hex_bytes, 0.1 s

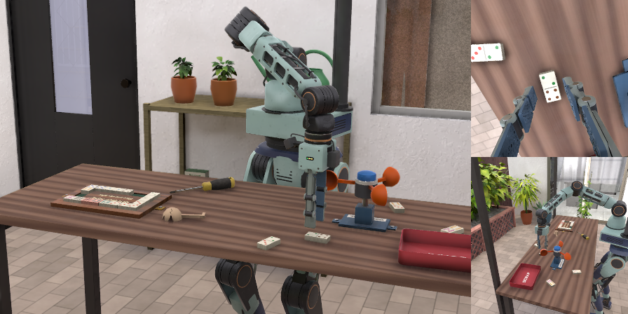R 193 528 1533, -1 100 1, 46 -1 89, 46. Base. Camera 590, 0 24 97, 100 0 0

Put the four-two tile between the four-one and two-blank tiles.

7E6804826800800800AAF800800800
